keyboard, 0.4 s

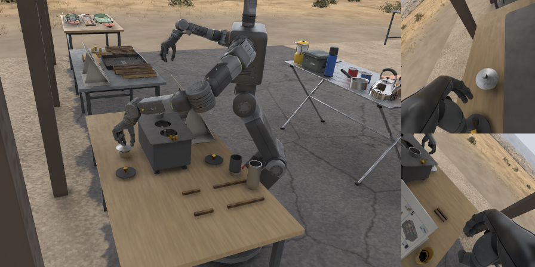R -172 540 2058, 0 100 0, -79 0 -61, 34, tips 15 22 124, 24 71 125, 6 72 125, -10 40 66, -21 39 60. L -303 753 1354, 12 99 -1, 86 -11 -50, 34, tips 15 -22 125, 24 -71 125, 6 -71 125, -10 -40 66, -21 -39 59. Base. Camera 883, 2 45 89, 100 -4 0

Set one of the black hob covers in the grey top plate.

R> x1 L> f21 s23 k1 q16
